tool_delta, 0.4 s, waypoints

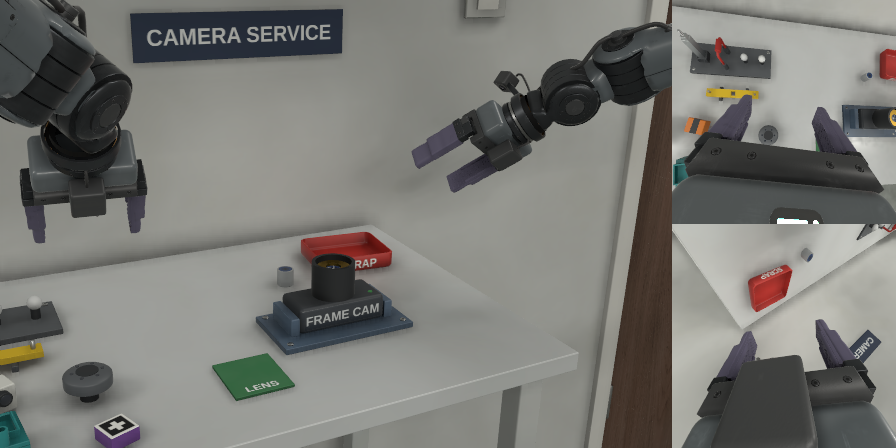R 155 303 1109, -76 59 28, -62 -53 -58, 86. L -258 282 797, -21 78 59, 94 -1 34, 86. Base. Camera 1270, 1 33 94, 100 -2 0

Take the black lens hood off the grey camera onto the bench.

R525538506512505576500 L487552527513484440476
